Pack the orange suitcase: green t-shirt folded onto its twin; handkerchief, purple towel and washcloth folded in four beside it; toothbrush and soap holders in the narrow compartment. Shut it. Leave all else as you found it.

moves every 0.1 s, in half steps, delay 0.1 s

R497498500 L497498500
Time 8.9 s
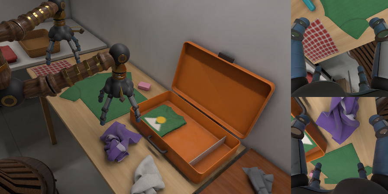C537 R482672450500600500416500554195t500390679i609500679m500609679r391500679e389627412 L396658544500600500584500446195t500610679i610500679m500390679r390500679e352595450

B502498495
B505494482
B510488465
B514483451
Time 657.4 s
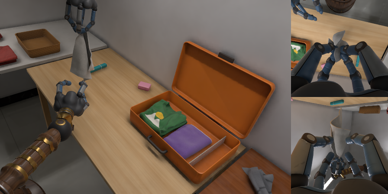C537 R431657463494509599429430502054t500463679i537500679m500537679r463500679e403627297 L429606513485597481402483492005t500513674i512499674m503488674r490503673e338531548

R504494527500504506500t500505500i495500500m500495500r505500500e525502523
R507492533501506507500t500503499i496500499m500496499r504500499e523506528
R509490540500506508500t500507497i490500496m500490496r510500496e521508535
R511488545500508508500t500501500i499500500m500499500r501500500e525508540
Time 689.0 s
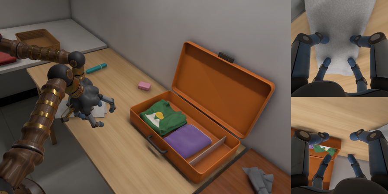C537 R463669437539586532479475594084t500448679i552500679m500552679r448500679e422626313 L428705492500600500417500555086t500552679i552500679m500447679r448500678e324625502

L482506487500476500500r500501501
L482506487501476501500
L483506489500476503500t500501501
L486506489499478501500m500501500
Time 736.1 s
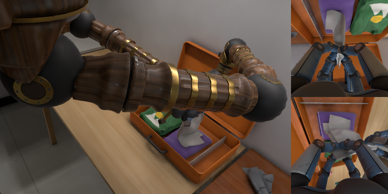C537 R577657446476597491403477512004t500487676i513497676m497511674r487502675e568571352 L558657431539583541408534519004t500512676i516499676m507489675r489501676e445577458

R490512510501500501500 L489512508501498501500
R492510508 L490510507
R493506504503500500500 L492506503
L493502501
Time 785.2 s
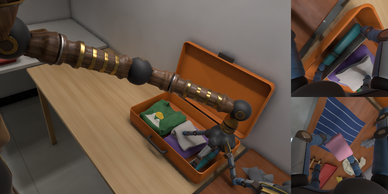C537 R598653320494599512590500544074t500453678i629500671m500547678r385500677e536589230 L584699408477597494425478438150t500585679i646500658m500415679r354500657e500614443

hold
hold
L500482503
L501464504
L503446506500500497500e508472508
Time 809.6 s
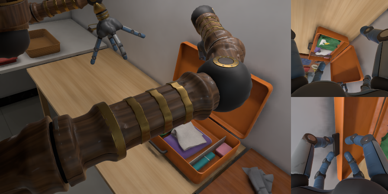C537 R591610477554572543416549523050t500465679i535500679m500535679r464500679e542558342 L477632516542591495464522591150t500585679i646500658m500415679r354500657e349598498

R476500479503500497500
R476502479e506494486
R477502480501500499500r502501500
R482502484501500499500
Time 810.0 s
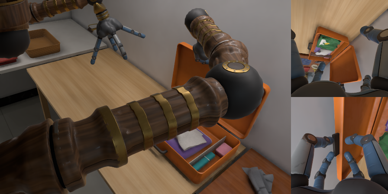C537 R586610473555570545417550524050t500465679i535500679m500535679r464500679e544556336 L477632516542591495464522591150t500585679i646500658m500415679r354500657e349598498

R487502487
R492500492500500500500
hold
hold
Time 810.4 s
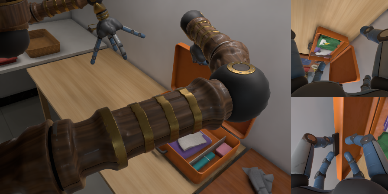C537 R584610470556569545418551524051t500465679i535500679m500535679r465500679e545556334 L477632516542591495464522591150t500585679i646500658m500415679r354500657e349598498

R499500496r502502500
R496500493499500501500
R492500492497500503500
R490500490496500504500r503502499
R487500487496500507500
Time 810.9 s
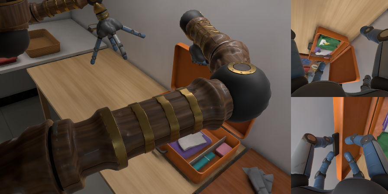C537 R583610470556570545417551524051t500465679i535500679m500535679r465500679e545556333 L477632516542591495464522591150t500585679i646500658m500415679r354500657e349598498

R484500484494500508500
R483500483493500507500
R482502482494500506500
R480502480494500506500
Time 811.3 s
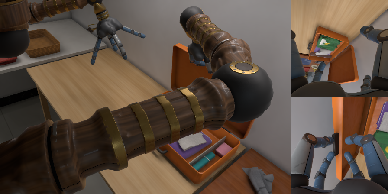C537 R580610467552574542415547522050t500465679i535500679m500535679r465500679e546555333 L477632516542591495464522591150t500585679i646500658m500415679r354500657e349598498

R479504482
R479506482t500502500i498500500m500498500r502501499e500494497
R479506482t500504499i493500498m500494498r507500497
R480504480500500500500t500508497i487500495m500488495r513500495
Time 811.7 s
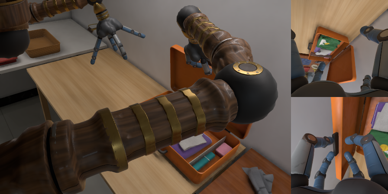C537 R575611464551576541414546522050t500465679i535500679m500535679r465500679e546553330 L477632516542591495464522591150t500585679i646500658m500415679r354500657e349598498

R482504482t500511495i483500492m500484493r519500492
R480506483500498500500i488500494r515500494
R480506483501498499500t500506498i492500497m500492497r510500497
R483504483503500497500m500496499
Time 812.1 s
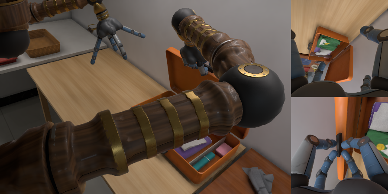C537 R571612460551576541414546521024t500476674i519500672m500520673r481500672e547553327 L477632516542591495464522591150t500585679i646500658m500415679r354500657e349598498

R486502486t500502500
R489502489500500497500
hold
R497498497500500500500
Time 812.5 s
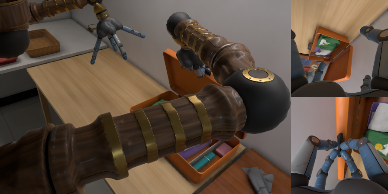C537 R568613458553574542415548522018t500479674i516500672m500516672r483499673e548553325 L477632516542591495464522591150t500585679i646500658m500415679r354500657e349598498

R499498496500500500500
hold
R500500497
Rt500499501i501499501m500501501r500501500
R499502499t500494503i508499504m500508504r493501503
Rt500490504i514499506m500514506r486501505
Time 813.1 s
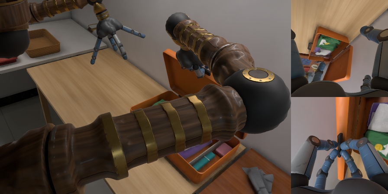C537 R568613458553574542415548522018t500479674i516501672m500516672r483499673e548553325 L477632516542591495464522591150t500585679i646500658m500415679r354500657e349598498

Rt500490504i514500506m500514506r484501507
hold
Rr495500502
R499496496
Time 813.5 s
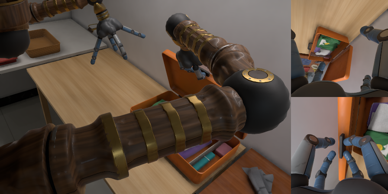C537 R568614458553574542415548522042t500468679i530500678m500530678r469500679e548554325 L477632516542591495464522591150t500585679i646500658m500415679r354500657e350598499

Ri502500500
hold
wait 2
R494500494m499501500
R489504489501500499500
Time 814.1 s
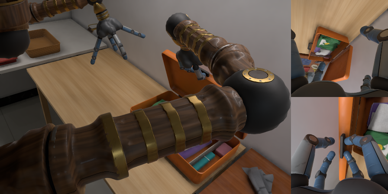C537 R568614458553574542415548522044t500468679i533500679m500532679r467500679e548554325 L477632516542591495464522591150t500585679i646500658m500415679r354500657e349598498

R484506484
R483506483503502497500
R477510480
R475514477503500497500
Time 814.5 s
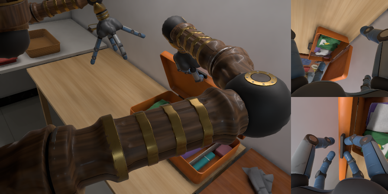C537 R565615455554573543416549523045t500468679i533500679m500533679r467500679e549554323 L477632516542591495464522591150t500585679i646500658m500415679r354500657e349598498

R473516476503500497500
R472518475503500497500
R472520475504500496500e503504492
R472522475504500496500e503510494
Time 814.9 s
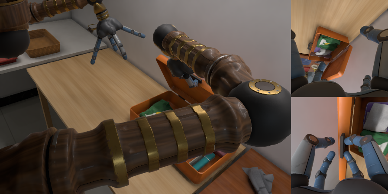C537 R559619451555570544417550524045t500468679i533500679m500533679r467500679e550557320 L477632516542591495464522591150t500585679i646500658m500415679r354500657e349598498

R472522477504500496500e503516497
R472524477504500496500m500499500
R473526476503500494500
R475524477503500494500
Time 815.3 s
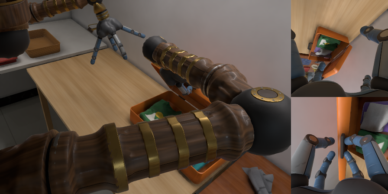C537 R553624446558567547419552526045t500468679i533500679m500533679r467500679e551559318 L477632516542591495464522591150t500585679i646500658m500415679r354500657e349598498

R475526477504500496500
R475528477504500496500
R476528479504500493500
R476528479504500493500
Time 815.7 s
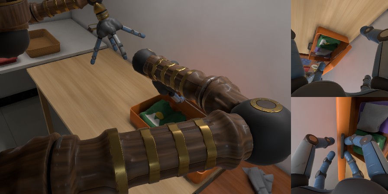C537 R548630442560563549421555527045t500468679i533500679m500532679r467500679e552563316 L477632516542591495464522591150t500585679i646500658m500415679r354500657e350598498

R477530480506500494500
R477532480506500494500e499522507
R477530480506500492500
R479532482506500492500
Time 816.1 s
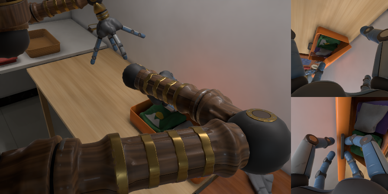C537 R543637438563558551424557529045t500468679i533500679m500532679r467500679e552568316 L477632516542591495464522591150t500585679i646500658m500415679r354500657e350598498

R479534482507502493500
R480532483507500493500i499500500
R482534482506500492500
R482534484506500492500
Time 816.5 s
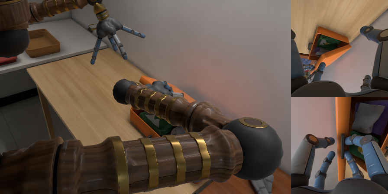C537 R539645434567552554427560532045t500468679i533500679m500532679r467500679e552575317 L477632516542591495464522591150t500585679i646500658m500415679r354500657e349598498

R482536484507500493500
R483536486507500493500
R484536484507500490500i500499500e492532517
R486538486507500490500
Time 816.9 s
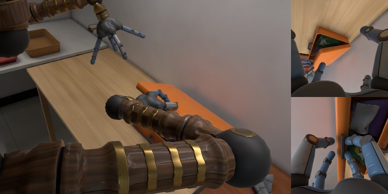C537 R535653432569545556431563535045t500468679i532501679m500532679r467500679e550584319 L477632516542591495464522591150t500585679i646500658m500415679r354500657e350598498

R487538487508500492500m499499499
R487538487508502492500
R487538487506502492500i499499500
R487538490506500492500
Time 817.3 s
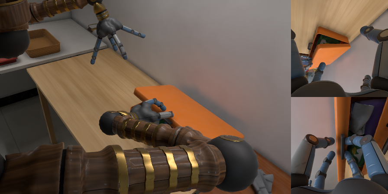C537 R532661429572537558435565539045t500468679i533500679m500532679r467500679e549592321 L477632516542591495464522591150t500585679i646500658m500415679r354500657e350598499

R489538492507500490500e487530518
R490540490507500490500
R492538492507500493500
R493534493507500493500
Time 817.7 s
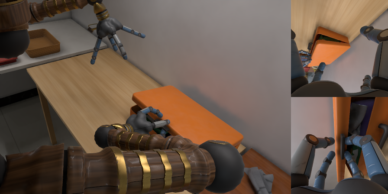C537 R530670427575529560440568542045t500468679i532500679m500532678r467500679e546599325 L477632516542591495464522591150t500585679i646500658m500415679r354500657e350598499

R494528494506500494500e487536501
R494524494503500494500e489538494
R497520494503500494500m499499501e490536490
R499514496i499500499e493530487
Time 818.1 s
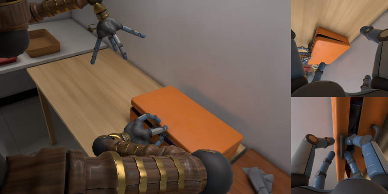C537 R529677427576523561443569545045t500468679i532500679m500532678r467500679e543608325 L477632516542591495464522591150t500585679i646500658m500415679r354500657e350598499

R499506496501500499500
hold
hold
R499500499e497512492
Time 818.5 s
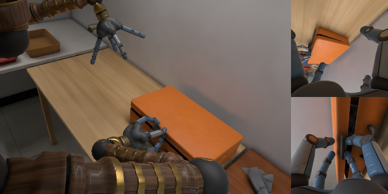C537 R529679426576521561444569546045t500468679i532500679m500532679r467500679e542612323 L477632516542591495464522591150t500585679i646500658m500415679r354500657e350598499

R499502499e496522484
R500506497503500500500e496522484
R500506497m500500499e494522486
R499508499501500499500e493518493
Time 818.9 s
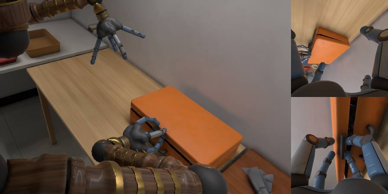C537 R529680426576521561444569546045t500468679i532500679m500532679r467500679e541615320 L477632516542591495464522591150t500585679i646500658m500415679r354500657e350598499

R499508499
R497510497
R499510496501500499500
R499508496i499500500
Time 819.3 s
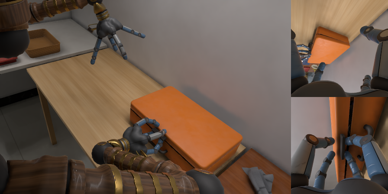C537 R529682426576520561445569546045t500468679i532500679m500532679r467500679e540618319 L477632516542591495464522591150t500585679i646500658m500415679r354500657e350598499

R497508497
R497506497
R499502499i499499500
R500500497i500499500
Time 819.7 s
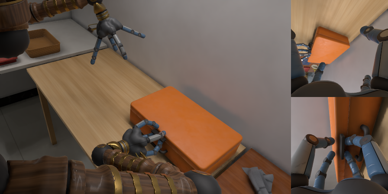C537 R528684426577519561445569547045t500468679i532500679m500532679r467500679e539620320 L477632516542591495464522591150t500585679i646500658m500415679r354500657e350598499

Ri501500500
hold
hold
R492498492e497510494
R484498487499500501500e496520482
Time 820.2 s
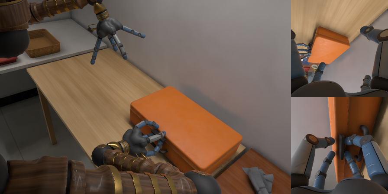C537 R528685426577519561445569547045t500468679i532500679m500532679r467500679e539620319 L477632516542591495464522591150t500585679i646500658m500415679r354500657e350598499

R479496482497500503500e493528473
R473492479497500503500e496520479
R473490476496500504500
R475488475496500507500t500497500i503500500m500503500r498500500
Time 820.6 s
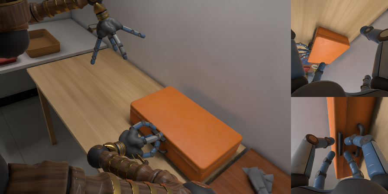C537 R524684423576522561444569545045t500468679i532500679m500532679r467500679e538624315 L477632515542591495464522591150t500585679i646500658m500415679r354500657e350598499

R477484475493500510500t500495500i505500500m500505500r495500500
R480478475490500513500t500498500i502500501m500503501r498500500
R483474475490500513500t500494500i506500501m500506501r494500500
R486470477490500513500t500498500i503500500m500503500r497500500
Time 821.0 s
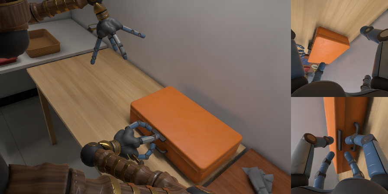C537 R519681417574531560438567541052t500464679i536500679m500536679r464500679e540623311 L477632516542591495464522591150t500585679i646500658m500415679r354500657e350598499

R486468480489500514500t500493500i508500500m500507500r492500500
R486468483489500514500t500499500i502500500m500502500r498500500
R489466483489502514500t500494500i506500500m500506500r494500500
R490464482489500514500t500498500i502500500m500502500r498500500
